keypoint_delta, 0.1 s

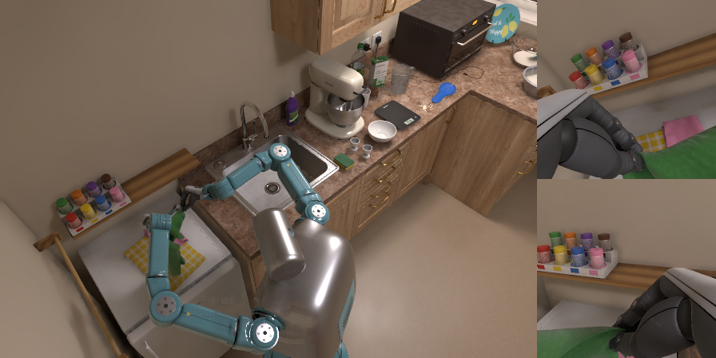R -429 1236 947, -59 72 -35, -59 -9 80, 0, tips 14 39 125, 20 48 125, 5 47 125. L -503 1219 839, 8 96 26, 91 3 -41, 0, tips 14 -40 125, 21 -52 126, 4 -51 126. Base. Camera 2399, -5 75 66, 100 6 0

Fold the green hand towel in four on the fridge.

R500481500511511505511511505t503522491i499486494m500493496 L495507494505497506506497509t503476490i499516493m500508496 B500500500
